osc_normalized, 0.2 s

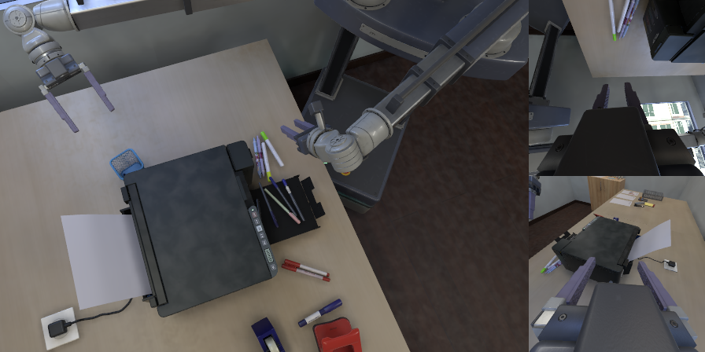R 710 -616 330, 42 80 -44, 89 -47 0, 80. L 499 -199 263, -41 -56 -72, 80 -60 0, 28. Camera 964 -131 1160, -33 -8 -94, -41 91 6

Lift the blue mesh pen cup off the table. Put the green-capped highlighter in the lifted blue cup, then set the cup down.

[0.000, 0.002, -0.124, 0.000, 0.000, 0.000, -1.00, 0.000, 0.000, -0.122, 0.000, 0.000, 0.000, 0.30]
